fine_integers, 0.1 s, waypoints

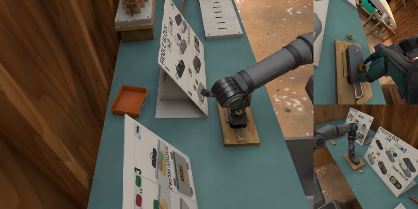R 492 107 65, 0 0 -100, -73 -68 0, 24, tips 13 14 104, 13 65 105, 5 37 62. Base. Camera 675 615 724, 10 -65 -76, -99 -1 -12
49195,10671,6528,-28800,12531,-19,2416,1325,1396,10416,1254,6467,10508,540,3677,6210,0,0,0

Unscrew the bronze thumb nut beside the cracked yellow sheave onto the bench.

49234,10622,6546,-28375,13489,-36,1714,1225,1896,10416,1254,5967,10508,541,3678,6220,-8,-89,3
